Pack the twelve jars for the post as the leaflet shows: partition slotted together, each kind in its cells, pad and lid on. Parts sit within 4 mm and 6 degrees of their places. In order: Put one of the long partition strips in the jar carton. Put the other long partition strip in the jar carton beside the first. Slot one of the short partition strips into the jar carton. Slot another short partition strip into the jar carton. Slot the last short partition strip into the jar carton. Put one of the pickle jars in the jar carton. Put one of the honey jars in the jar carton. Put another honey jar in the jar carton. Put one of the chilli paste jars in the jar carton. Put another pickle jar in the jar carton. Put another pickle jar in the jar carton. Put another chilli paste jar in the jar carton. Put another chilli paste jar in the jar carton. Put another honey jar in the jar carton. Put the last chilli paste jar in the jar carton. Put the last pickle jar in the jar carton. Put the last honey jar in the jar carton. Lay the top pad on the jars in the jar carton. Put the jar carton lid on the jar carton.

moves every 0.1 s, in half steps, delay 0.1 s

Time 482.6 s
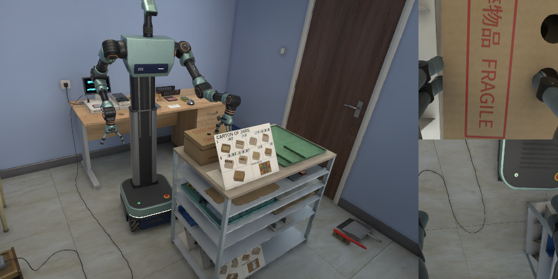C527 R349739678501600500585499553126t500425646i512574647m488574647e315634734 L534686631480597486444500583089t500554646i512448647m488447646e502637704

hold
hold
hold
hold
L500500502
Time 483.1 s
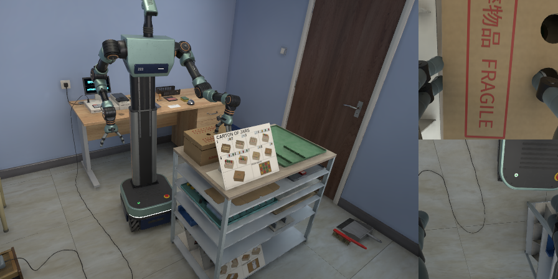C527 R349739679501600500585499553126t500425646i512574647m488574647e315634734 L534686631479597486444500583089t500554646i512448647m488447646e502637704

hold
hold
hold
L496498508494500500500
L492500510488500500500
